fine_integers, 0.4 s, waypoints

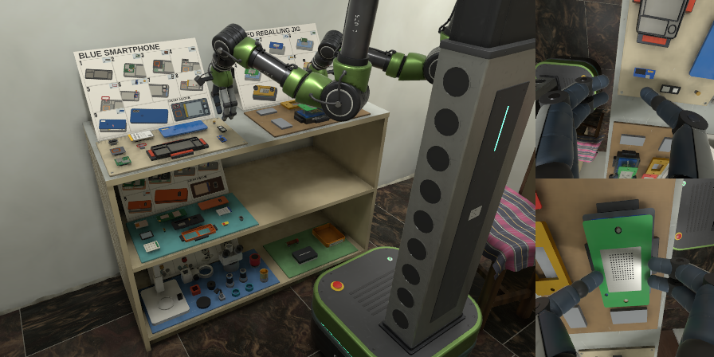R 486 11 818, -1 0 -100, -100 6 1, 50, tips 0 -33 133, 12 34 134, -12 34 134. L 452 401 885, -1 0 -100, 100 -1 -1, 39, tips 0 28 145, 12 -28 147, -12 -28 146. Base. Camera -633 920 1365, 73 -45 -52, -53 -85 0
48642,1123,81841,21519,-22798,-71,4992,0,-3333,13300,1152,3377,13428,-1151,3361,13400,45182,40100,88477,-22291,-22082,69,3866,0,2821,14547,1152,-2757,14665,-1151,-2752,14633,0,0,0

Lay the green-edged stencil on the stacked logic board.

48642,1084,80720,21520,-22802,-72,4653,0,-3149,13231,1151,3221,13425,-1151,3174,13416,45166,40088,88492,-22295,-22085,70,3863,0,2815,14508,1151,-2746,14670,-1152,-2777,14636,3,-3,0
